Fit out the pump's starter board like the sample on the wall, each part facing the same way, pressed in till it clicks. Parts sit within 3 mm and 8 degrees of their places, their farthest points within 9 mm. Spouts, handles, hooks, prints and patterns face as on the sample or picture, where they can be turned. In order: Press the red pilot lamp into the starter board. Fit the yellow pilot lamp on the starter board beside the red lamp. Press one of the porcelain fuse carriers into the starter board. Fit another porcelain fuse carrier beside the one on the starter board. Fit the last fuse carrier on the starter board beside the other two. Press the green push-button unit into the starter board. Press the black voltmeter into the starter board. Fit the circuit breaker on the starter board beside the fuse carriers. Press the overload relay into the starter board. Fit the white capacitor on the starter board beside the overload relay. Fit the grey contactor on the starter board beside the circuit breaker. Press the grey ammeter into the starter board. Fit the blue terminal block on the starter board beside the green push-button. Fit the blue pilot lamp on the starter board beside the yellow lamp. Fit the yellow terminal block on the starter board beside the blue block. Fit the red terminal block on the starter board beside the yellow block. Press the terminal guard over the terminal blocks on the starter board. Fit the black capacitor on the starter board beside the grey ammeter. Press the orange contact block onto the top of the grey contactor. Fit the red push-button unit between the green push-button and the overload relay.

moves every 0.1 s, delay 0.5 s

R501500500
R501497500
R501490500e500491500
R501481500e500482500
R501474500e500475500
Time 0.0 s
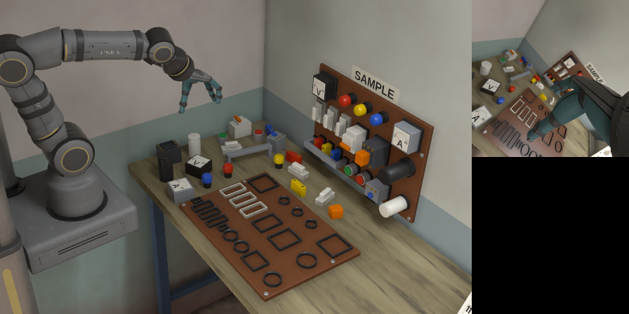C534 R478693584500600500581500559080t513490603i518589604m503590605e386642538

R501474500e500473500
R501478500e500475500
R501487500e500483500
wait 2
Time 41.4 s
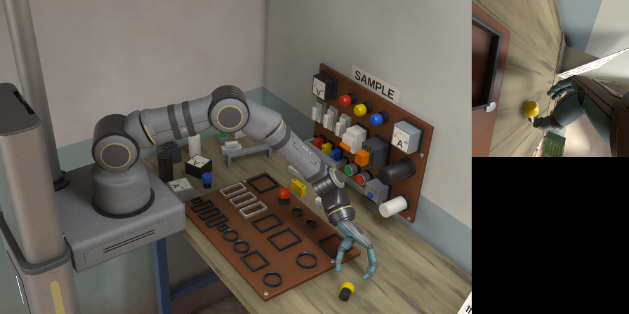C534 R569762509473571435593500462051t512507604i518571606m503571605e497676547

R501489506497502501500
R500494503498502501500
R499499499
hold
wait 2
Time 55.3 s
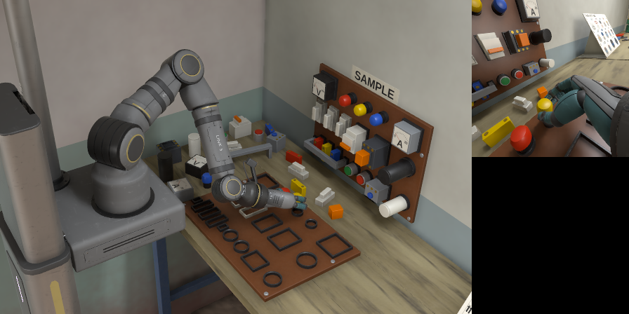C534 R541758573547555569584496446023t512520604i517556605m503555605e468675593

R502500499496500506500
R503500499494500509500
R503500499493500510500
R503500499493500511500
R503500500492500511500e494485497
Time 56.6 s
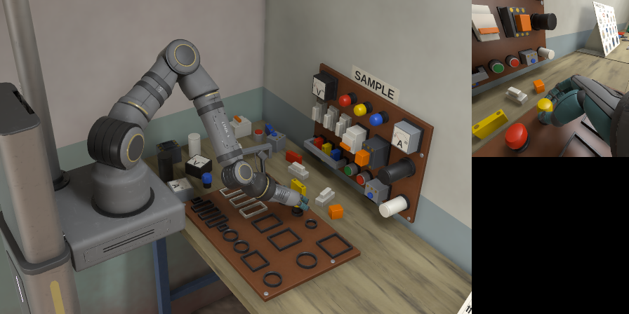C534 R542760572535571561584505446023t512520604i517556605m503555605e466667591

hold
R500501500
R500503500
R500505500
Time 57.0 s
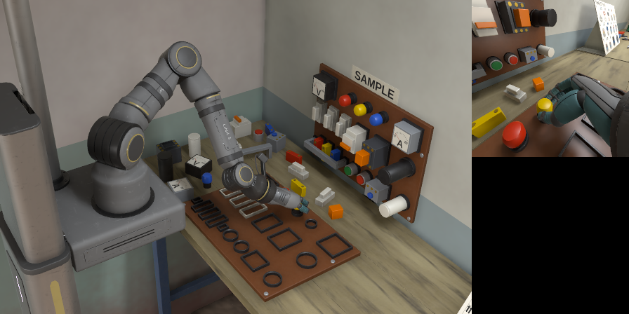C534 R542762572535572560584505446023t512520604i517556605m503555605e467669592

R500506500
R500508499
R500510500
R500512500
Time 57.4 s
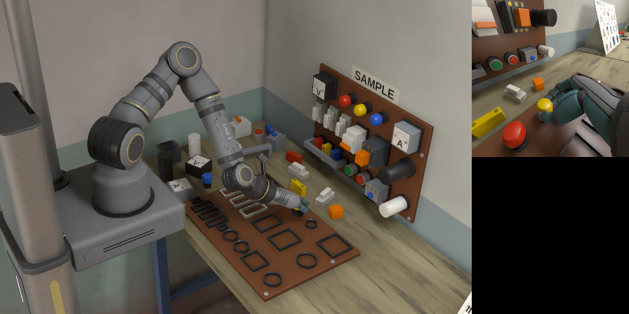C534 R542762572535572560584505446023t512520604i517556605m503555605e467669592

R500513500
R500515501
R500516502
R500516502
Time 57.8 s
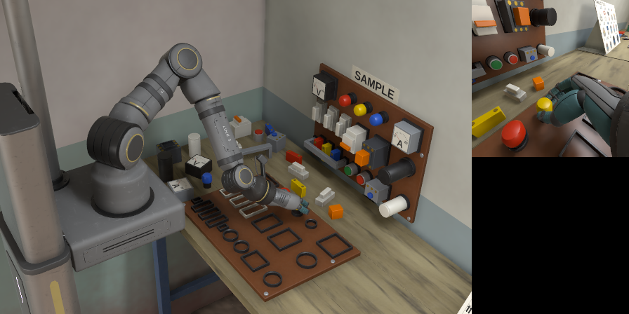C534 R542763572535571561584504446023t514520604i518556605m503555605e468670592

hold
hold
R502501501500500501500
R502501501499500501500t497527490
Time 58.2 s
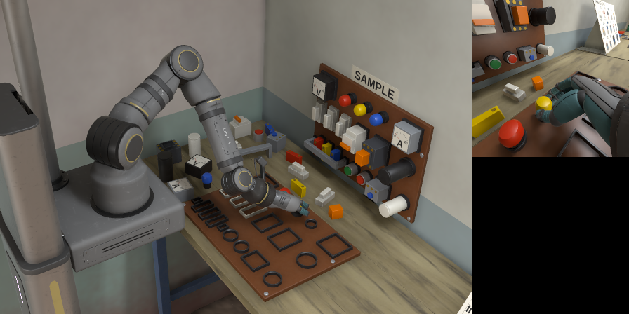C534 R542764572536571561584504446022t518520604i518556605m503553604e469672592

hold
hold
hold
hold
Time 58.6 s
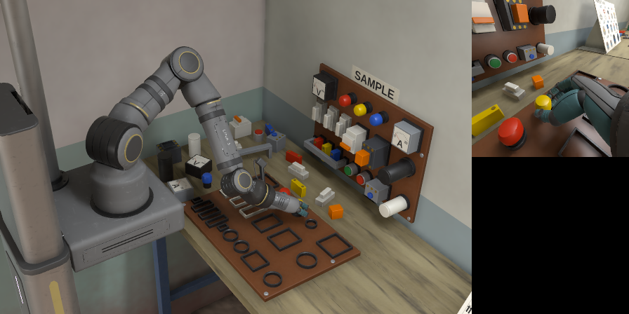C534 R542764572536570562584504446021t519520604i518556605m503552604e469672592

R501501501499500501500t498518495i499488497m500496499
R501499501t500504499i500497499m500499499
R501492501t500499500i500501500m500501500
R502484502t500499500i500501500m500501500
R504477503498501501500t500498500i500501500m501501500
R506477506496501503500t501498500i500502500m501501499e487476496
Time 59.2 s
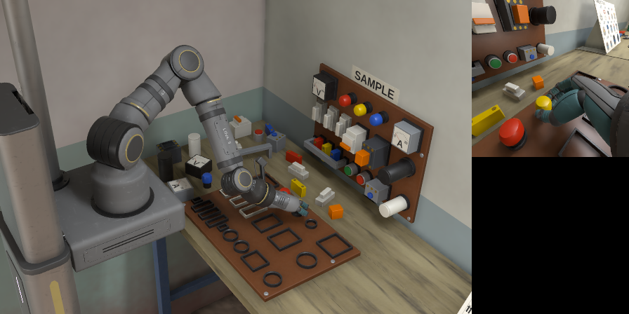C534 R542764572536571561584504446022t518520604i518556605m503552604e469671592

R509485509493502505500t499494500i500507500m501508499
R512493512490502507500t497496500i500506500m500509500
R514498513488502507500t496497500
R515500514486502508500
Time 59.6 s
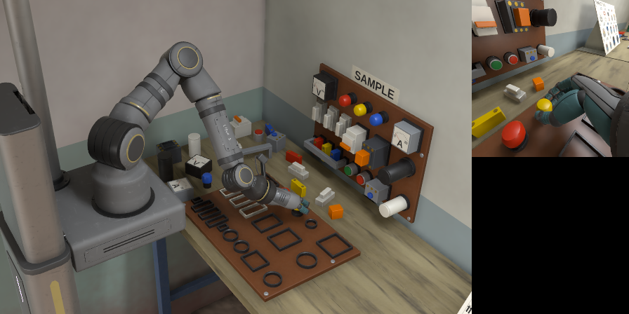C534 R543761572535572560584504446026t518518604i518558605m502556605e468669591

R516500514486502508500t498500500i500501500
R516501514486502508500
R516501514487502508500t499501500m500501500
R515501514487502509500
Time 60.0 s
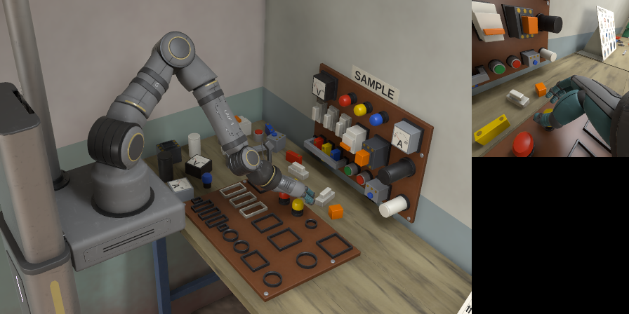C534 R545756575531579553583505444037t516513604i518564605m503563604e464662590

R515501514487503509500
R516501513487503509500
R516501514487503508500
R516501514487502509500
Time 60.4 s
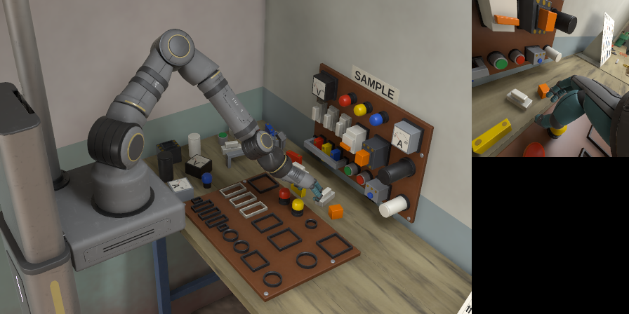C534 R550757580525589539581503441039t514513604i518565605m503564605e464659588

R515502514488502509500
R515503514488502509500
R516503514488502509500
R515504514489502509500
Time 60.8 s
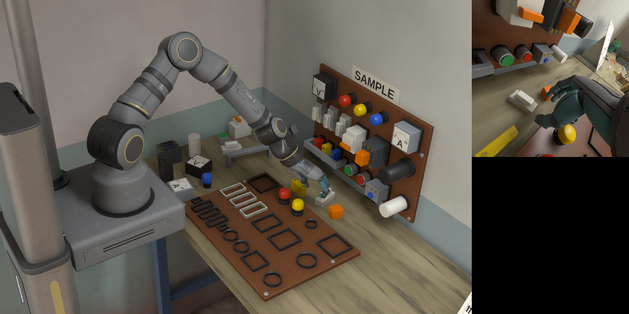C534 R555758584516596523579502438039t513514604i518565605m503565605e468659584

R511506510492502506500
R506509506496501503500
hold
R501504500
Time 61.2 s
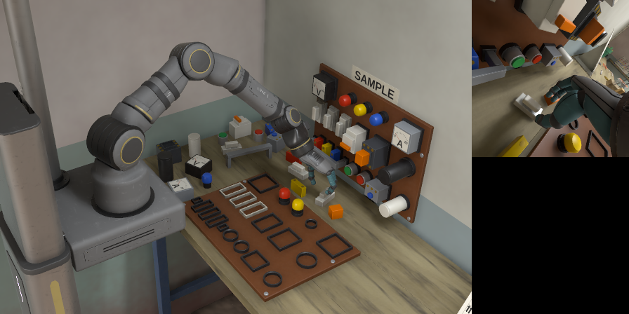C534 R560759589506599508577501436039t513514604i518565605m503565605e475663582

hold
hold
hold
R500501500t500502500i500498500m500498500
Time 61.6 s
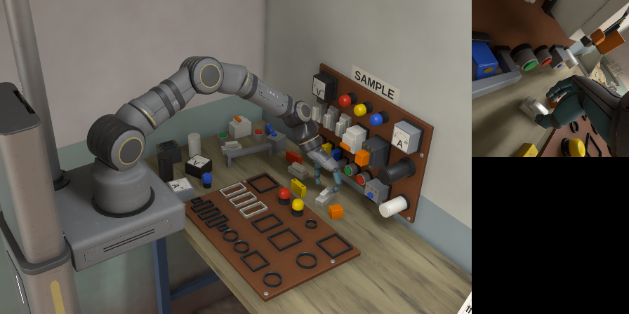C534 R563761592499600499576500435039t513514604i518565605m503565605e480672582

R500503500t500504500i500496500m500496500
R500505499i500496500
R500507499t499504500i500496500m500496500
R500508499t499504500i500496500m500496500
R500509499i500496500m500496500
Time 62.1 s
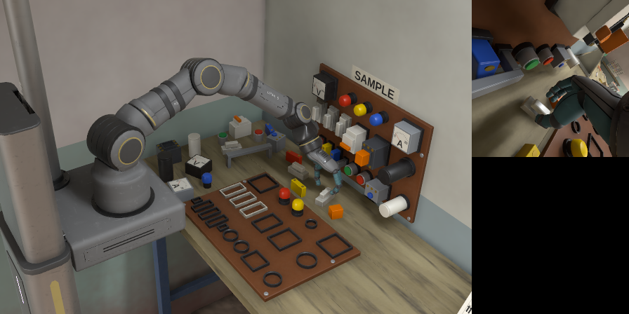C534 R564762592499600499576500435039t513514604i518565605m503565605e481673582

R500507499t500503500i500496500m500496500
Rt500503500i500496500m500496500
Rt500503500i500496500m500496500
R500500500t500503500i500496500m500496500
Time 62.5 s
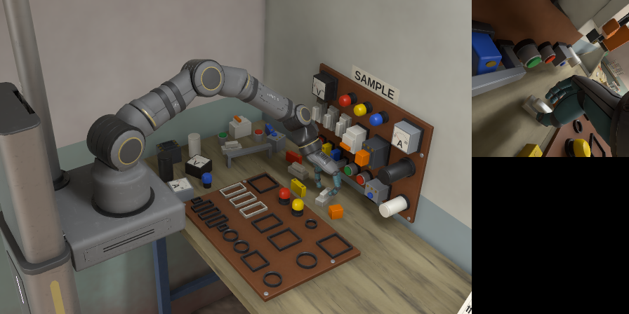C534 R564764592499600499576500435030t513518604i518560605m503560605e481674582

Rt500504500i500496500m500496500
Ri500496500m500496500
Rt500504500i500496500m500496500
Rt500504500i500496500m500496500
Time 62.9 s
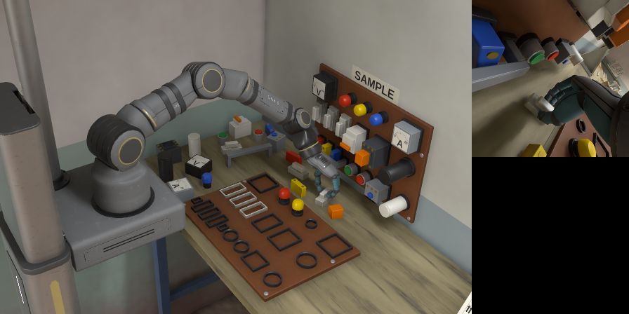C534 R564766592499600499576500435021t513521604i518555605m503556605e481676583

Rt500502499i500499499m501500500
Rt501509497i499495498m500499499
Rt501515495i499492497m500497498
Rt501515495i499491497m500496498
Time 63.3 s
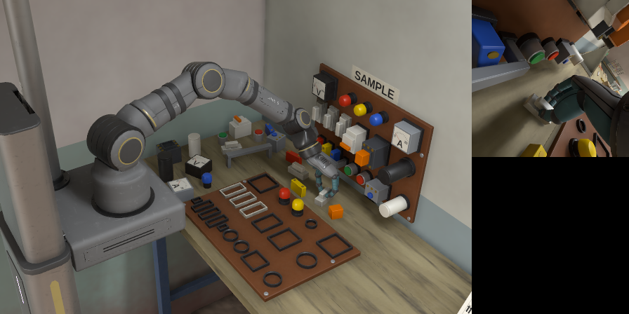C534 R564766592499600499576500435013t513525604i518551605m503551605e481676583

R500497499i499490496m500495498
R500491499500500501500
R497481499500501501500
R490471497499503501500t502514495e492475496
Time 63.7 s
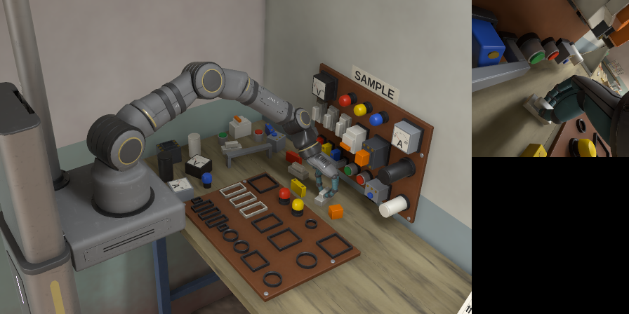C534 R564766592499600499576500435011t513526604i518550605m503550605e481676583

R479465493499505500500
R466463489500506500500
R455465485500507500500
R448470483500508500500
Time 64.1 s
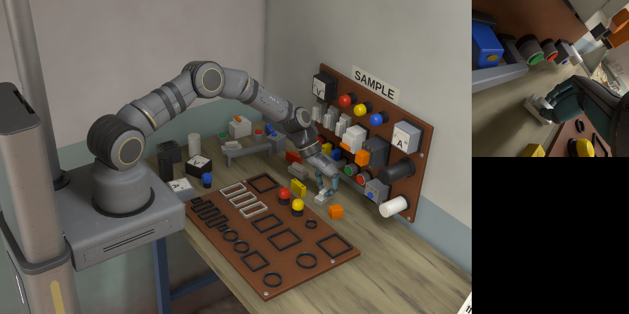C534 R563765592499600499576500435010t513527604i517549605m503550605e481675582

R444476481499508501500
R442482480499508501500
R440489480499509501500
R440497480500509500500
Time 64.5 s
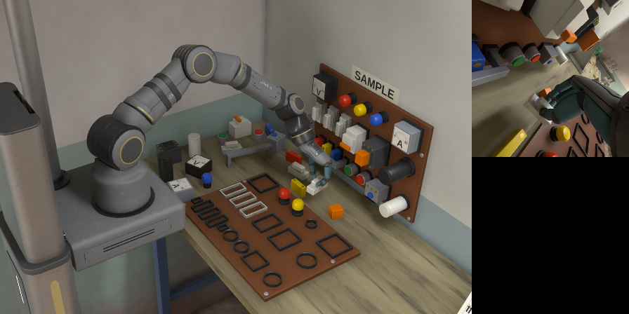C534 R556753590499600499572500431010t513527604i517550605m503550605e476665582

R444507481500508500500
R451518483499508501500t500514496
R463526487499507501500
R477530491
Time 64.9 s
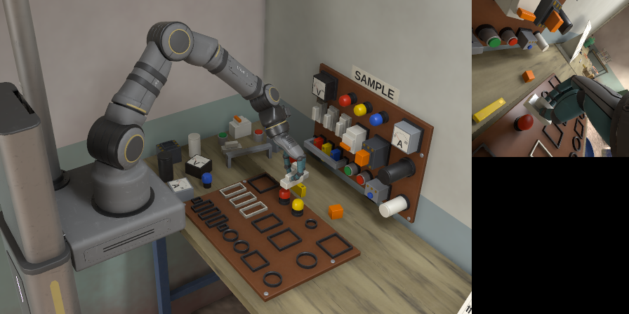C534 R537745583499600499566500424010t513527604i517550605m503550605e463650580

R488527495500503500500
R495521497
R498513499
R500507500
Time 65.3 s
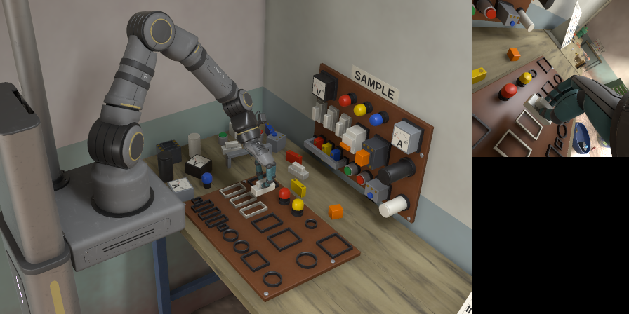C534 R518748577499600499558500419010t512527604i517549605m503550605e453643578

hold
hold
hold
hold
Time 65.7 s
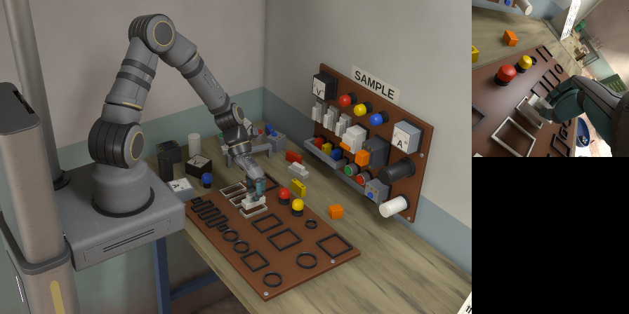C534 R513757576499600499555500416010t512527604i517549605m503550605e453647583

R501501499500501500500
R501503499
R501505499
R501506500500501500500
R501507500
R501507500
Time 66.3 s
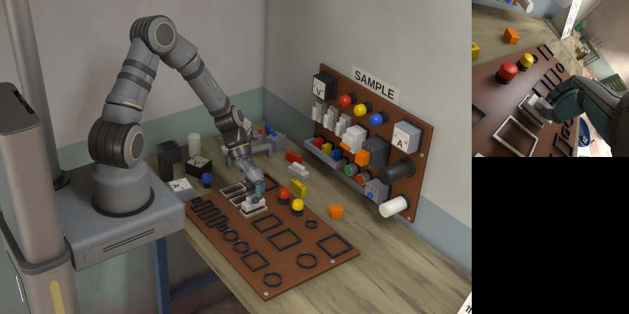C534 R513759576499600499555500416010t512527604i517549605m503550605e454648584

hold
R500503499
hold
hold
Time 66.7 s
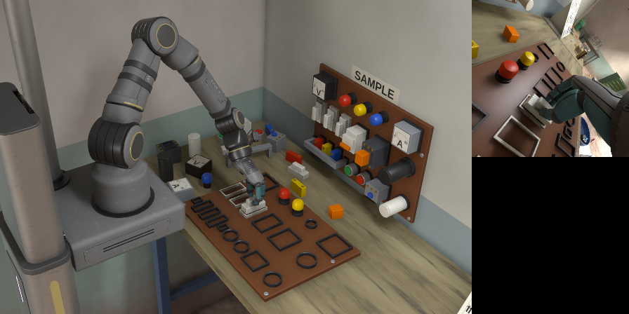C534 R514761576499600499554500416010t512527604i517549605m503550605e454649585

R500503499t503520492i500488495m501493497
R500505499t503525489i500484494m501491496
R500507500
R500508500t503525489i499483493
R500510500m500490496
R500511499
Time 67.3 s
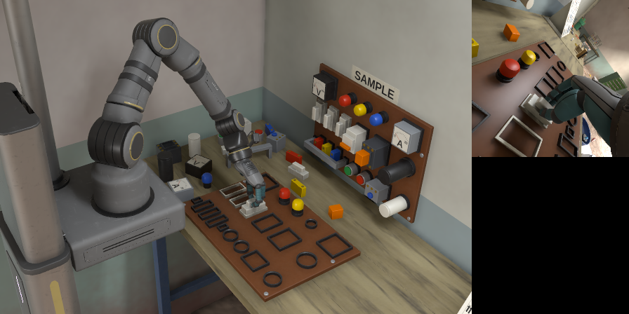C534 R514762576499600499553500416010t512527604i517549605m503550605e455650586

R500511499i503482492
R499512499
R499514499
R499516499i503484493m501493497
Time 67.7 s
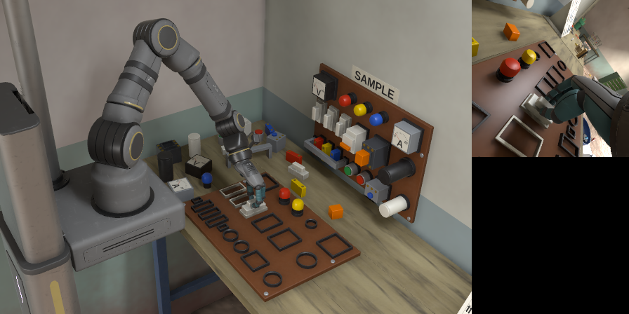C534 R514763576499600499553500415009t512528604i515549605m504550605e455651586

R499517500
R501500500
hold
R502501500500500500500
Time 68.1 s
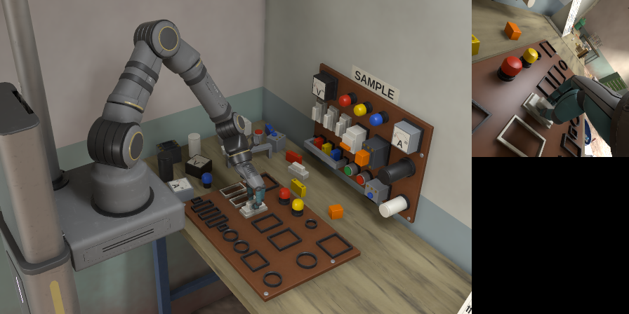C534 R514764576499600499554499416009t511527604i514548604m503548604e456652587

hold
hold
hold
R502501500t503518494i502489496m501495498
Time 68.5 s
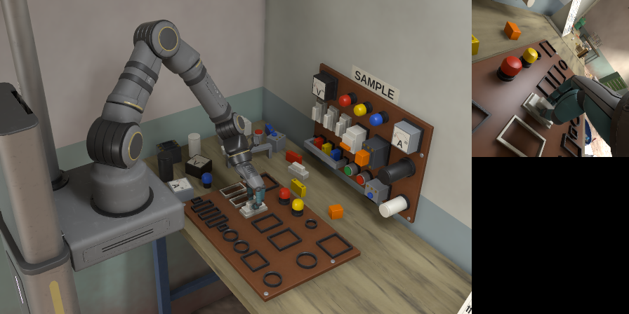C534 R514764576499600499553500415009t511526604i514548604m503548604e456652587

R502499500t501504499i501498499m500499499
R502491500t500499500i500501500m500501500
R502483501t500499500i499501500m500501500
R506476507501499499500t500499500i499502500m500502500
R511474515502498497500t500498500i499502500m500502500
R521481528503497496500t501494500i500508500m500508500
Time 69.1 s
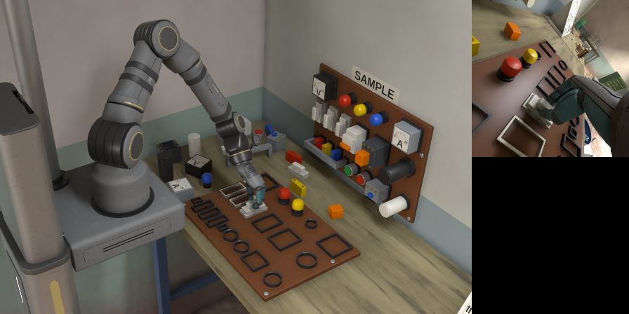C534 R514763576499600499553500415009t511526604i514548604m503549604e455652587

R529488540504496494500t502489501i502513501m500509501
R535495549505495493500t502485500i502517501m500513501
R538500553505494493500t501483500i501519500m500515501
R539503555506494492500i503514500m500516500
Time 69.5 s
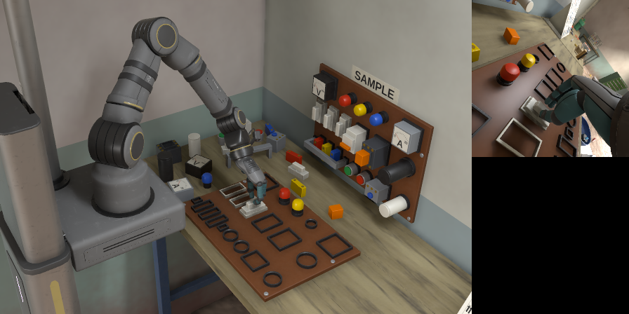C534 R515759576500600499554500416013t510524604i514550604m503550604e454649584

R539506555506493492500
R538508553507494493500
R536510550506494493500m501502500
R532511543506495494500
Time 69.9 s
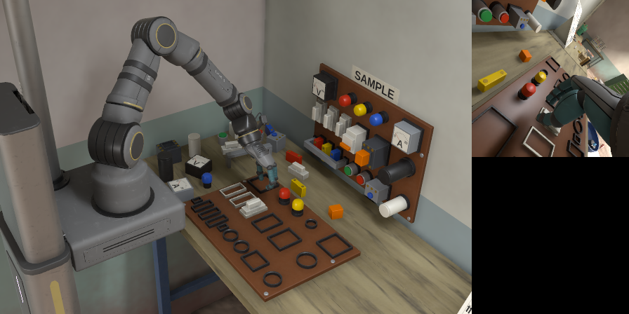C534 R524754589506600504557500418034t512515605i515562605m503560605e455650585

R525512534504496495500
R517513522503498497500
R509512512
R505509504
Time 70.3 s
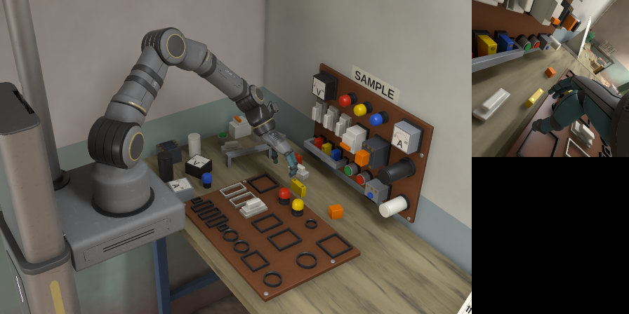C534 R537755608514598511563500422060t512503604i517576605m503575605e459660591

R502504501
hold
hold
R499505500t501504500i500497500m500497500
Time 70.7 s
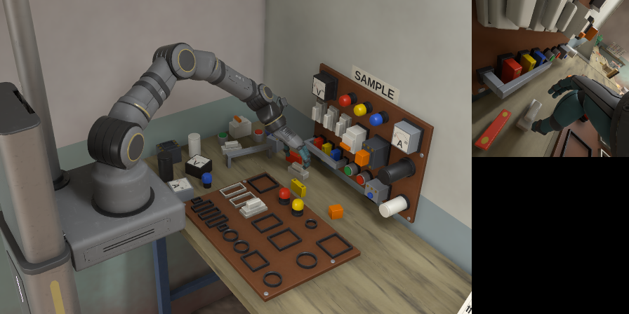C534 R547760622519597516567500425061t512502604i518576605m504576605e465672594

R499509501t501507500i500495500m500495500
R500513502i500495500
R501512502t500506500i500495500m500495500
R502509501t500505500i500495500m500495500
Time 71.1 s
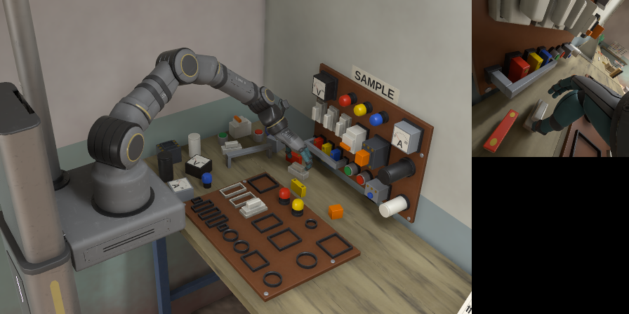C534 R547761622519597517567500425061t512502604i518576605m504576605e465673594

Rt500505500i500495500m500495500
Rt500504500i500495500m500495500
R500501500t500504500i500495500m500495500
Rt500504500i500495500m500495500
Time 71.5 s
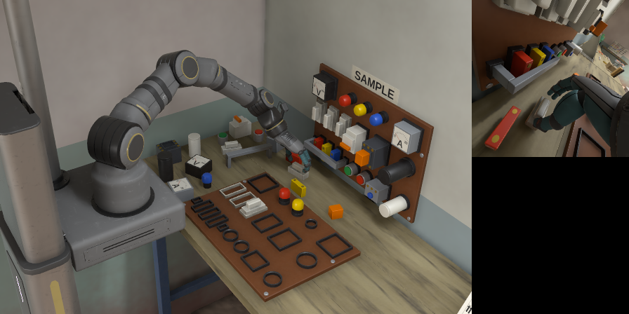C534 R547764623519597517567500426051t513508604i518571605m504572605e466675595

Rt500499500i500498500m500495500
Rt499500500i500499500m499500500
Rt500507499i500496499m500499499
Rt501515498i500492499m500497499
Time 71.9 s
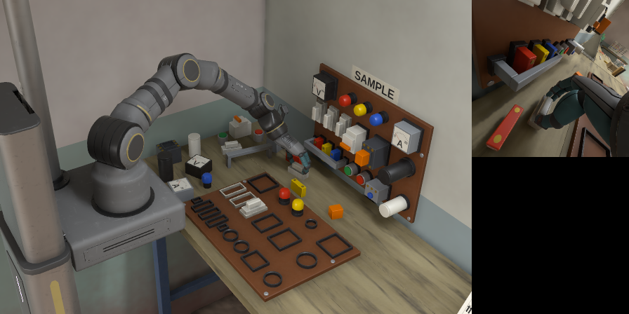C534 R547766623519597517567500425040t513513604i518565605m504566605e466677595

Rt501518497i500490498m500495499
hold
Ri499489498m500494499
R500498497
R499495495
R498494489
R496495484
R495499482
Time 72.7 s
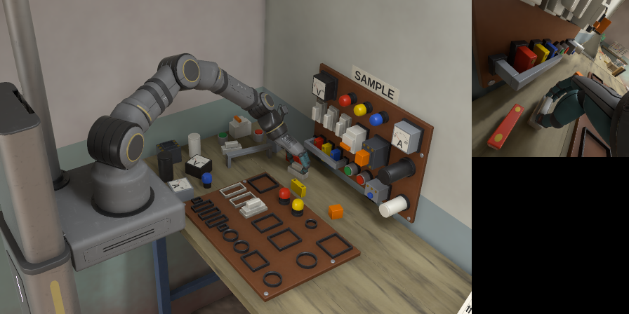C534 R547766623519597517567500426036t513514604i518563605m504564605e466677595

R496502486
R498504491
hold
hold
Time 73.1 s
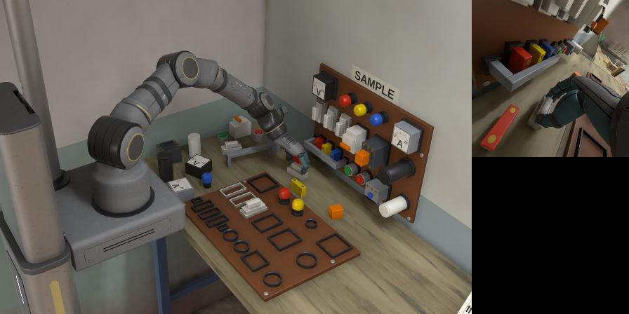C534 R547765621519597517567500425036t513514604i517563605m504563605e466676595

hold
Rt501513498i500492499m500496499
Rt500504500i500497500m500499500
Rt500499500i500501500m500501500
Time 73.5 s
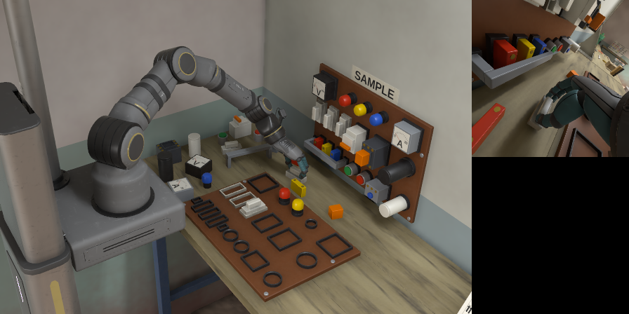C534 R546766617519597517567500426036t513514604i517563605m504563605e464673595

Rt500499500i500501500m500501500
Rt500498500i500502500m500502500
Rt500498500i500502500m500503500
Rt500495500i500506500m500506500
Rt500493500i500509500m500509500
Rm500509500
Rm500508500
Rm500503500
Rm500499500
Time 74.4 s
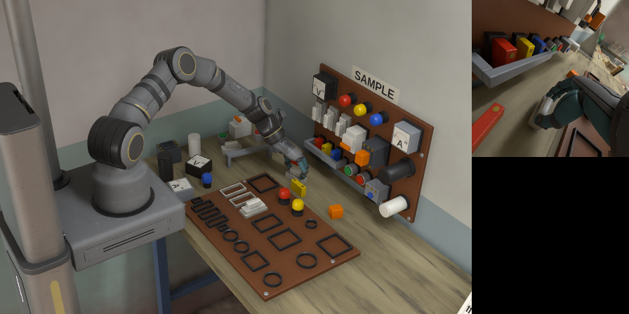C534 R545766617519597517567500425044t512510605i517567606m504567605e464673595

hold
hold
hold
hold
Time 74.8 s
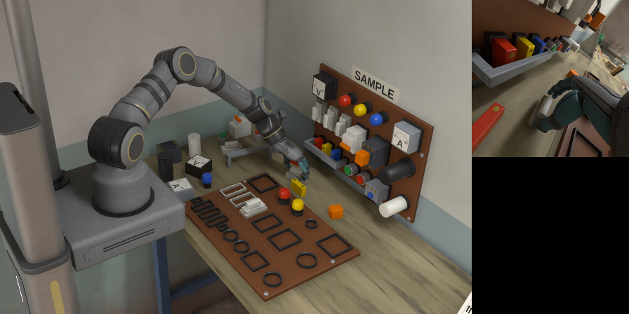C534 R545766617519597517567500425057t512505605i517574605m504576605e464673595

R501498499
R501494499
R500490499e501492497
R500489499500499501500e502491496
R500491500500497501500e502491496
R501494499499490501500
R501496500498483502500
R501498499497478502500
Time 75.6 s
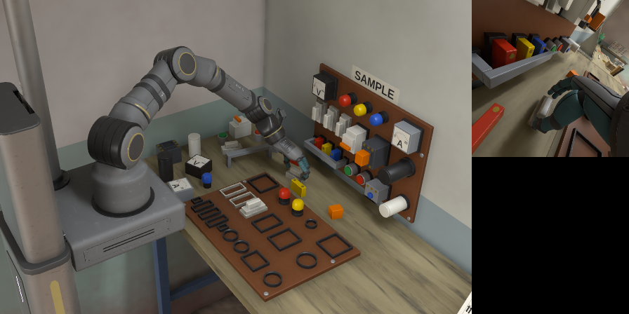C534 R546766617519597517567500425057t512504605i517574605m504575605e464672595

R501498499497476503500
R501498499497475502500
R501498500497476502500
R501498500497477502500
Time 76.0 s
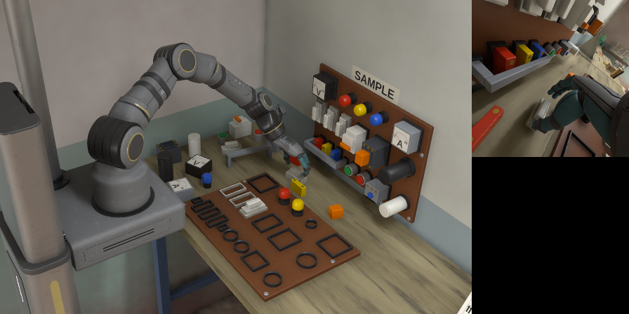C534 R546762617517597518571500430057t512504605i517574605m504575605e464668593

R501498500497480501500
R501498500497481501500
R501498500498483501500
R501499499498484501500
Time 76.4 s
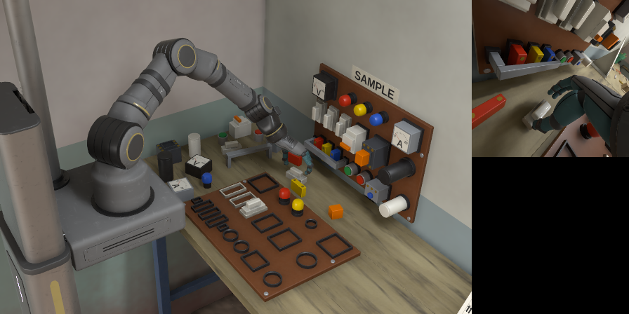C534 R545762617510598518586500450057t512504605i517574605m504575605e465665591

R501499499498484501500
R501498500498484500500
R501498500497484500500
R501499500497484500500
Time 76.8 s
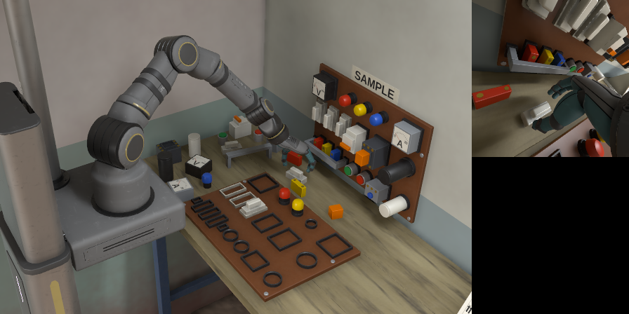C534 R546761617504599516596500473057t512504605i517574605m504575605e466662589

R501499500497483500500
R500498500498482500500
R500498500498481500500
R500498499497480500500
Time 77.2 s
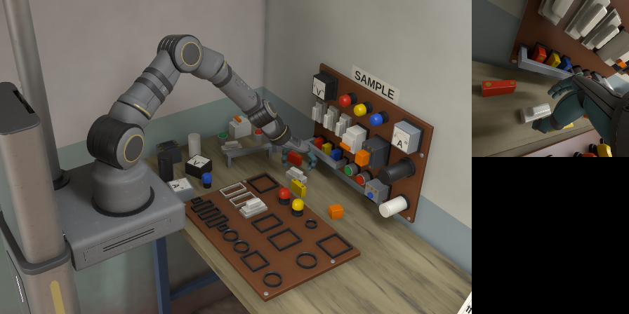C534 R546761617501599513600500492057t512504605i517574605m504575605e468660586

R501499499497479499500
R500498500497478499500
R500499500497478499500
R500498500497478499500
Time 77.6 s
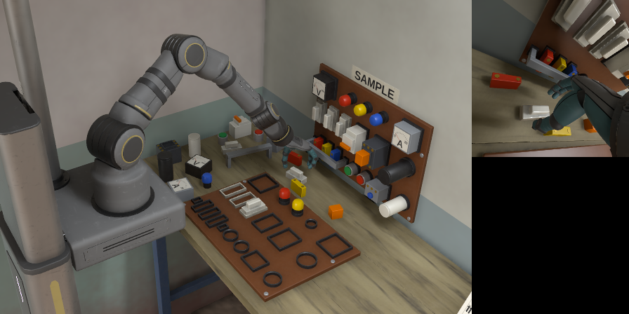C534 R546761617498600510599500513057t512504605i517574605m504575605e471658582

R500498500497478498500
R500498500498480498500
R500500501498483498500
R500502500499489499500
